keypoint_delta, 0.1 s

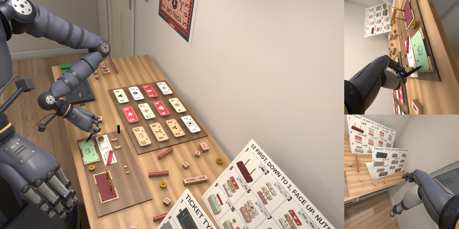R -201 475 314, 0 100 0, 92 0 -39, 96, tips 15 -12 123, 21 106 124, 4 106 125, -13 107 122, -28 104 102. L -255 815 851, 37 77 52, -81 0 58, 5, tips 15 -37 124, 24 -57 126, 6 -57 126, -9 -40 59, -20 -38 57. Base. Camera 882, 6 64 77, 100 -10 0

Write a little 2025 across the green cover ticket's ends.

R500500500 L502500499504500498496500503t502480492i498510496m499511495r500500500l501500500 B500500500
